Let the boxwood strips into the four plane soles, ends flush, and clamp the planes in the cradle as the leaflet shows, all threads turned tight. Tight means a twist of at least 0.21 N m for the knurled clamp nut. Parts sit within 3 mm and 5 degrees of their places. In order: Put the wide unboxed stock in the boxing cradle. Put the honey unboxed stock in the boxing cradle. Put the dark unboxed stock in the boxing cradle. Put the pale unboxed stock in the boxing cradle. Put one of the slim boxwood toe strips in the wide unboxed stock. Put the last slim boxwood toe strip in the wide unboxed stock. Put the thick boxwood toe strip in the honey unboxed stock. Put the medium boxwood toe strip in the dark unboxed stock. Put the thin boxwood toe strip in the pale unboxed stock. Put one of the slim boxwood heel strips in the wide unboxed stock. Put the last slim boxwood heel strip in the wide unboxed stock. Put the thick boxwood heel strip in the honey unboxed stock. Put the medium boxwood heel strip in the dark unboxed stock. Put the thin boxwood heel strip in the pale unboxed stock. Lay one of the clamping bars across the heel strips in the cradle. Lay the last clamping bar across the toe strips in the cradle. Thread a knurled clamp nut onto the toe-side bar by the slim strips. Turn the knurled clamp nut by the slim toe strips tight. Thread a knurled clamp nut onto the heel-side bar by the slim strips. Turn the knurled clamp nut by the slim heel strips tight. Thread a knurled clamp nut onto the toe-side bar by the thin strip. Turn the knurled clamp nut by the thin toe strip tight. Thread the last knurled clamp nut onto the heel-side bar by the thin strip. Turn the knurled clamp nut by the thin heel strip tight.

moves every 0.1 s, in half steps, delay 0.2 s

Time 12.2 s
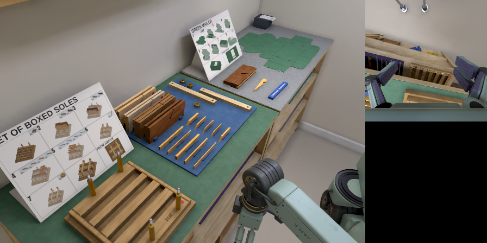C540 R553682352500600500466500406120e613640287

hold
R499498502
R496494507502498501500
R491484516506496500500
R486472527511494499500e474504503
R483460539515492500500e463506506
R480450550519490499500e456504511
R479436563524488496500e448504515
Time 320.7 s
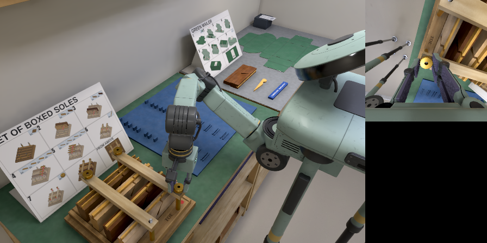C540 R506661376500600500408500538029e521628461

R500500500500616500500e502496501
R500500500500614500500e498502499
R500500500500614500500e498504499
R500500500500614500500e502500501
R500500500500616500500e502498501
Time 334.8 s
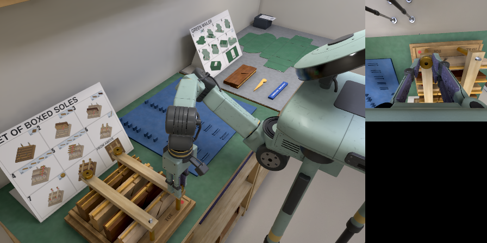C540 R506662376500600500430500428028e521628461

R500500500500610500500e504496501
R500500500499610502500e504496501
R500500500499610502500e499500502
R500500500499610502500e500500500
R500500500500608500500e500500500
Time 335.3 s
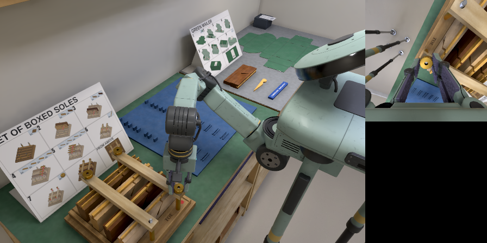C540 R506662376500600500402500520028e522628461

R500500500500612500500e496506499
R500500500500608500500e502496501
R500500500500608500500e504494501
R500500500499606502500e498504499
R500500500499590502500e500502500
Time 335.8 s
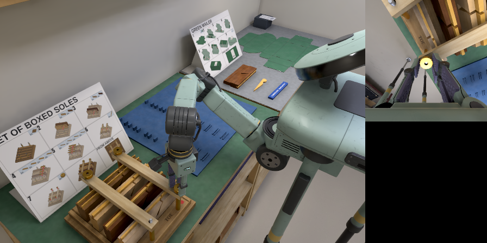C540 R506662376500600500464500593028e521628461

R500500500500566500500e498502499
R500500500500552500500e494508498
R500500500500550500500
R500500500500552500500e506492502
R500500500500548500500e496504501
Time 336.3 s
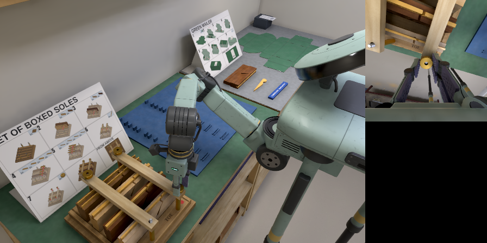C540 R506662376499600500534500594028e521629461

R500500500500538500500e492510500
R500500500500526500500
R500500500500518500500
R500500500500518500500
R500500500500518500500
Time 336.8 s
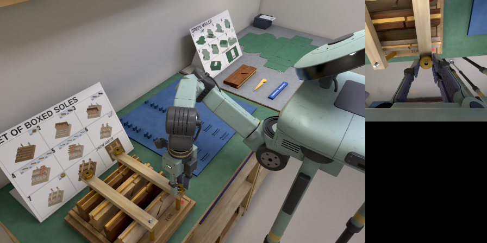C540 R506662376500600500566500575029e521629461

R500500500500518500500
R500500500500518500500e500502500
R500500500500498500500e499502502
hold
hold
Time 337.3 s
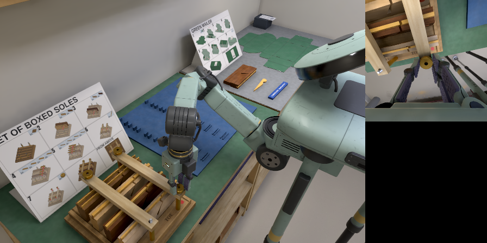C540 R506662376500600500576500565029e522627461

hold
hold
R500500500500498500515
hold
hold
hold
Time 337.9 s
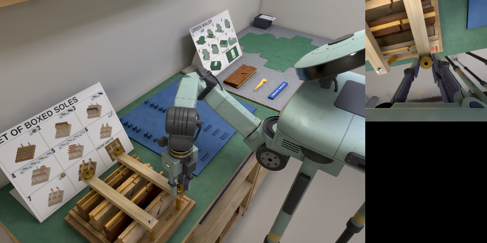C540 R506662376500600500574500568030e522627461

hold
hold
R500478500
R500458506
R501450534500494500500
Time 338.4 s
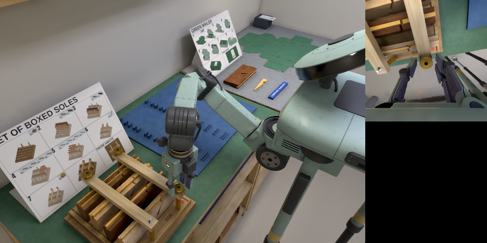C540 R506662376500600500573500568044e522627461

R501458565502486501500
R500480591502480501500e518526563
R500504604502476499500
R499518610502476499500
R499518610502476499500e549528584
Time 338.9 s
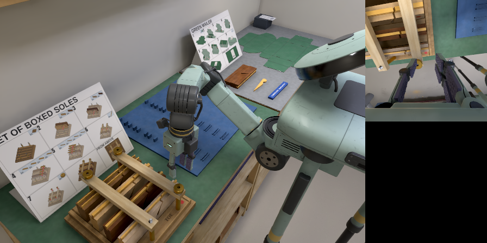C540 R506652388499600501567500574044e526627468

R500518612502476499500e570512584
R501516608502476499500e576508577
R501516610502476499500e586504572
R501516608502476499500e591498561
R501518610504476499500e591500552
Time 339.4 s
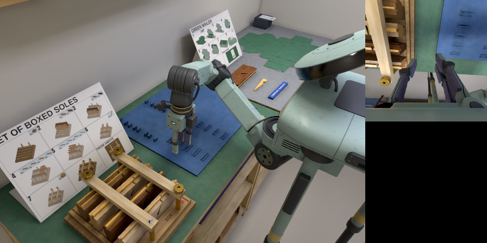C540 R506657417499600501549499587044e540635490

R501516610504476499500e585506546
R501516610502476499500e582506539
R501516608502476499500e583502531
R501516608502476499500e578504526
R499516608502476501500e574500518
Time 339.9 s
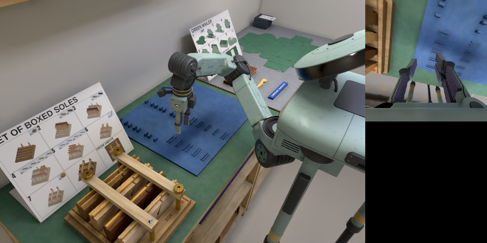C540 R506661446500600503529497596044e563636504

R499518610502476501500e564508516
R501516610504476501500e561504511
R501516608504476499500e550506508
R501516608504476499500e549498503
R499518610502476501500e538510506
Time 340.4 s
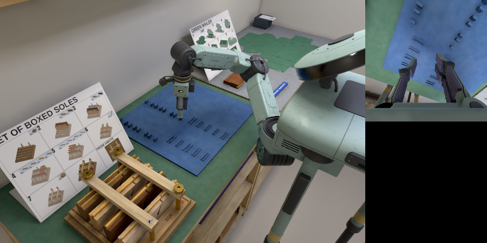C540 R506666475499600504508496600044e582638509

R499514608502476501500e527514507
R499516608502476499500e525502501
R499516608504476499500e521500500
R499516610504476501500
R499516608502476501500
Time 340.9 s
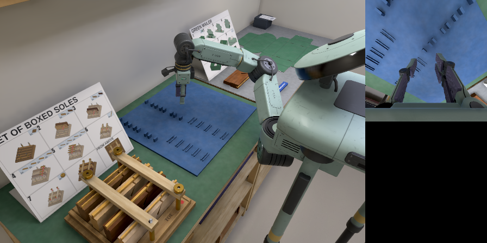C540 R506670503499600505486495599044e591640511

R499516608502476501500
R497516607504476501500
R497516607504476501500
R497518607504476499500
R497518609504474499500
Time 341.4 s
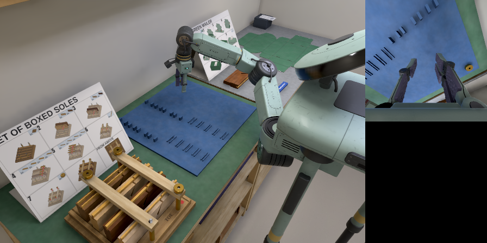C540 R506674533498600506465494593044e591644513

R497516609504474501500
R497514607504476501500
R496516603504478501500
R495514594504478501500
R494514581504482499500
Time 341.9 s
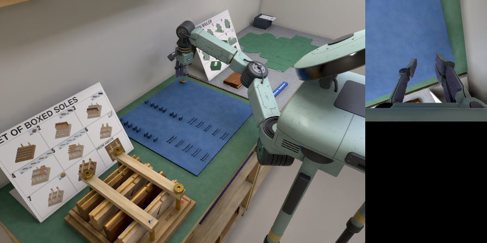C540 R507679564496600507443492582044e578648513

R496520559502486499500
R494528536501492498500
R495526517499496498500
R495518505
R496510499
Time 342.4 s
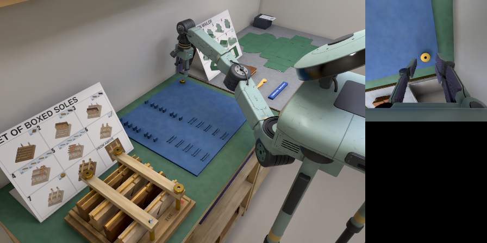C540 R507684580496600506433493574044e564649510

hold
hold
hold
hold
hold
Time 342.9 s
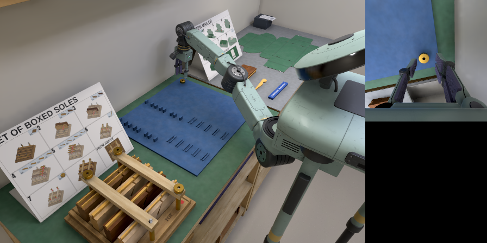C540 R506687581497600506433494574044e562651509

R504512501496500499500
R506522502494500498500
R506528502495500496500
R504526499497500497500
R502522499497500497500
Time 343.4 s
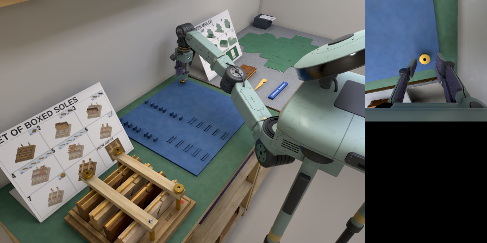C540 R507690581498600503433496574044e561652509

R502518501
R498516499498500499500
R500514500498500499500
R500508500
R500504500
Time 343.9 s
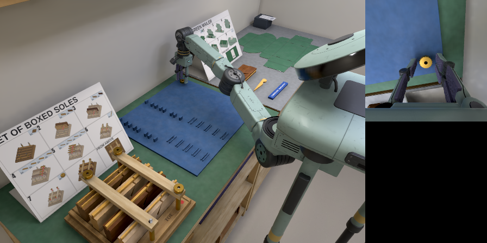C540 R507695581499600500433499574044e560654510

R500502500
R500502500500500500475
R500500500
hold
hold
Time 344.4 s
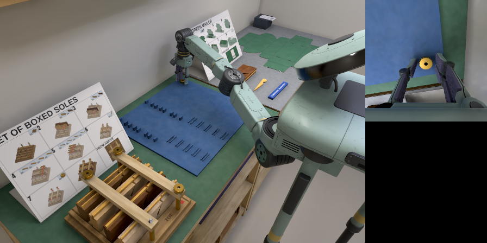C540 R507696581500600500433500574042e560655510

hold
hold
hold
hold
hold
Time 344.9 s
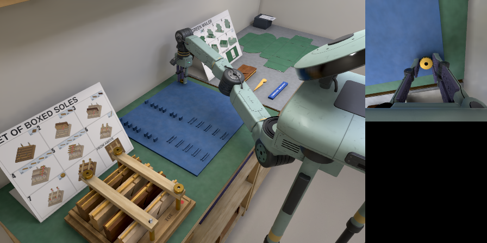C540 R508696581500600500433500574028e560655510

hold
R498478499503500503500
R498454493507500504500
R498436470509494505500
R497436443509488505500
R494450417505484504500
R492470400499482502500
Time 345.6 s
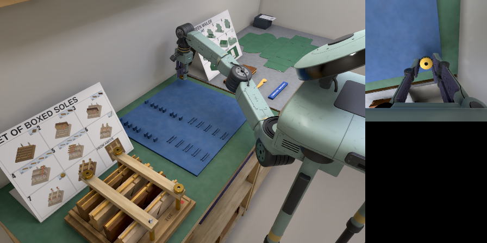C540 R507687577497600506431494572028e567652511

R491482390498478499500
R491484390497478497500
R490484387497478497500e535478495
R489486389496478499500e527472493
R490486387496478499500
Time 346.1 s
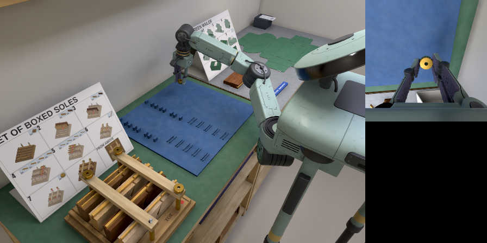C540 R505679550495600508419492558028e586648514

R491486390496480499500
R491486390497478497500
R490484387497478497500
R488482387497478497500
R489484389498478499500
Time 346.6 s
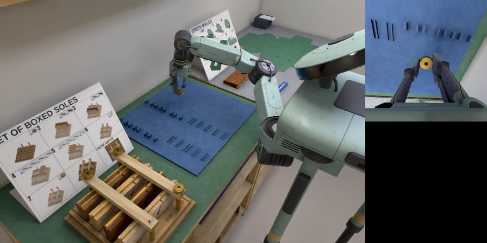C540 R502675521495600506409493541028e591643512

R489484389498478499500
R489484389497478497500
R489484389497478497500
R487484389498478499500
R488484387498478499500
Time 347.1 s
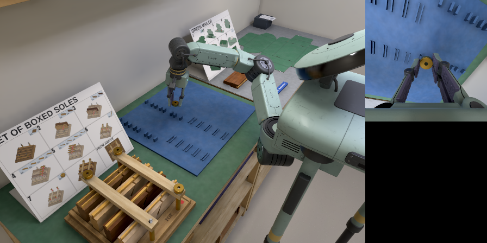C540 R500671492496600504403495523028e587639510

R488484385499478498500e444490486
R489486389499478498500e438494485
R489486389498478499500
R491484392498480499500
R491482390498480499500
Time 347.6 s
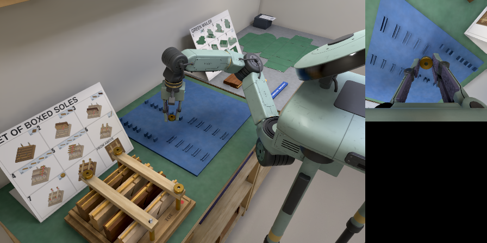C540 R497667462497600503400496503028e573635507

R489484389499478498500
R490484387499478498500
R489484391498478499500e427486455
R491484392498478499500e427492451
R491486392498480499500e420500445
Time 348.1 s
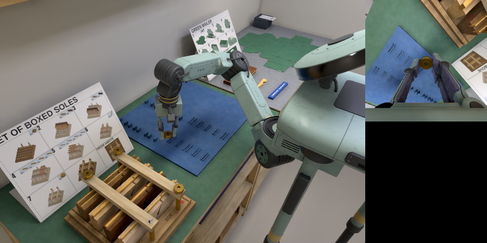C540 R494663433498600502401498484028e556628497

R490486393498480499500e417510440
R489486389498478499500e422502431
R489486389498478499500
R491484390498478499500
R491484390498478499500e435508412
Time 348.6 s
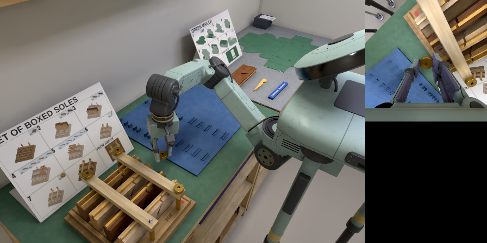C540 R492659404499600501406499465028e535628481

R491484392500480500500e437514406
R489486391500480500500
R491484392498478501500
R492484394498478501500
R492486402498482499500
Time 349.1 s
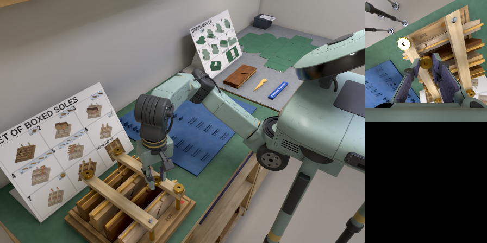C540 R489655375500600501415500447028e520627456

R491490412500484500500
R493502434498488501500
R495516457498492501500
R495522480498496501500
R498520493
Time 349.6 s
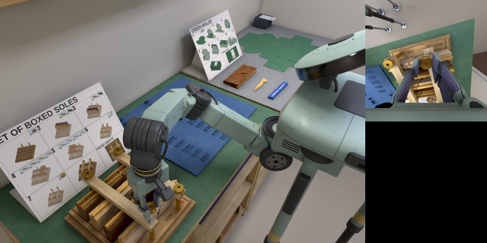C540 R488654352500600500424500435028e515626432

hold
hold
R499500502
hold
R500500500
hold
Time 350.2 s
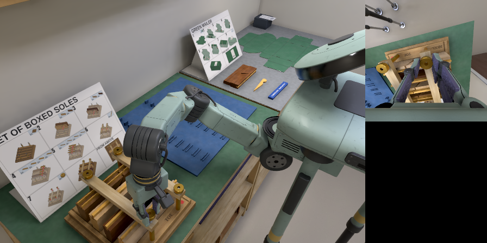C540 R487657351500600499424499435028e514628432

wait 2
R500500500
R500504500
R502508499502498501500
R502510499
R502510499
R500510500501500498500
R499510502
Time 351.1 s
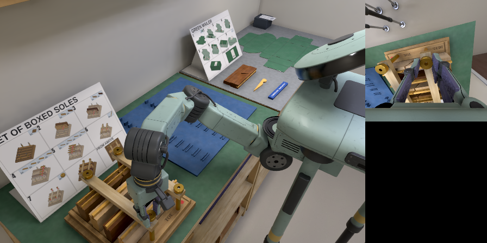C540 R488658351499600500425500434028e514629431

R500510500
R500508500
R500508500
R500508500
hold
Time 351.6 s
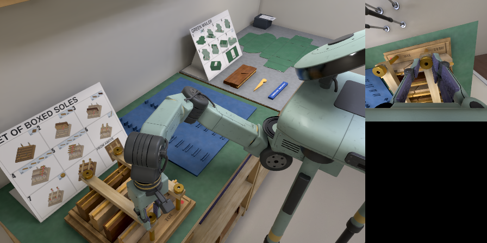C540 R488661351500600501425501434028e513630432

R500500500
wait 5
R500500500500512500500
R500502500500546500500
R500502500500578500500
R500502500500592500500
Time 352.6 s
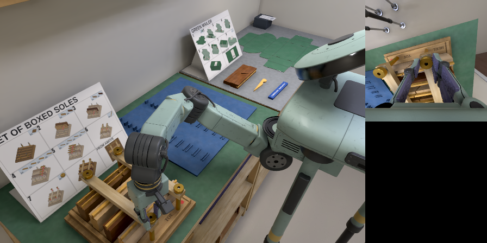C540 R488661351500600500420500439028e513630432

R500502500500598500500
R500502500500596500500
R500502500502596501500
R498504499502596501500
R498502499502598501500
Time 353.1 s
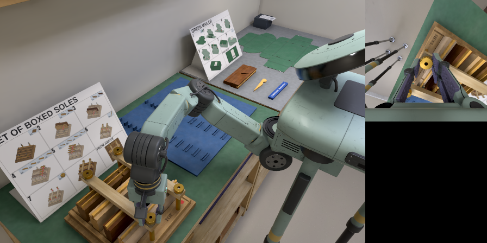C540 R488661351501600500402501519028e517624433

R498502499499596502500
R498502499499594502500
R498502499501596502500
R498502499502598501500
R498502499502596501500
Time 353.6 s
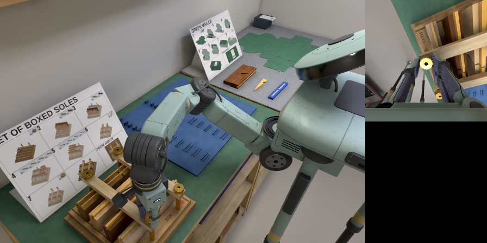C540 R488661351501600500452500588028e518622433

R498502499499594502500
R498502499499594502500
R498504499502596501500
R498502499500596500500
R498502499500596500500
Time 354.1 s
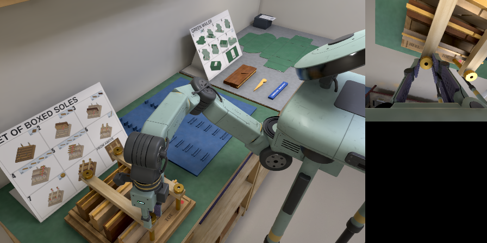C540 R488661351500600500537500593028e518622433

R498502499502596501500
R498502499501594502500
R498502499499596502500
R498502499500584500500
R498502499500550500500
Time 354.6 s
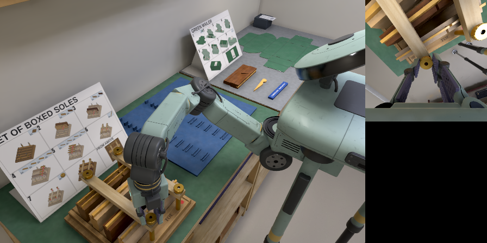C540 R488661351500600501595500532028e518622433

hold
hold
R500500500500500500500
hold
hold
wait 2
